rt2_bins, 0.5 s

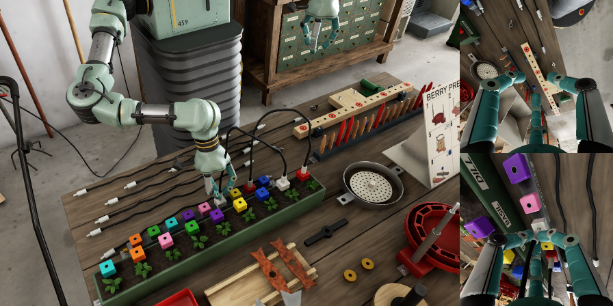R 580 -184 75, 28 4 -96, -61 78 -15, 7, tips 0 -13 144, 9 5 143, -11 5 143. L 415 251 329, 0 0 -100, -99 -10 0, 42, tips 0 29 146, 25 -15 147, -25 -15 147. Base. Camera 1101 -462 802, -61 37 -70, 51 86 0

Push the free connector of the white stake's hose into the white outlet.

0 128 128 118 128 128 128 223 128 128 128 128 128 128 128 128 128 128 128 128 128 128 128 180 128 128 128 128 128 128 128 128 128 128 128 128
